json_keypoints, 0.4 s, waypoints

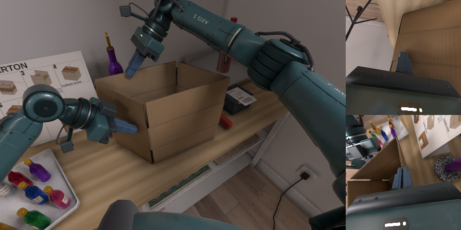R 578 -14 1021, -12 63 -77, 98 20 0, 3. L 440 9 922, 13 -69 -71, 98 19 -1, 0. Base. Head -15 44. Camera 109 -21 1279, 70 -19 -69, -26 -97 0
{"right": {"points": [593.3, -89.6, 1113.0, 567.4, -16.4, 1020.9, 589.5, -12.0, 1020.9]}, "left": {"points": [424.7, 91.9, 1007.9, 450.0, 11.2, 922.2, 430.3, 7.3, 922.3]}, "base": [0.0, 0.0, 0.000], "head": [-0.262, 0.767]}

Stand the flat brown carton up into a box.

{"right": {"points": [601.8, -135.2, 1111.3, 577.2, -61.9, 1018.9, 596.8, -58.1, 1018.9]}, "left": {"points": [425.0, 121.3, 1034.0, 449.7, 39.8, 948.8, 429.6, 36.1, 949.0]}}
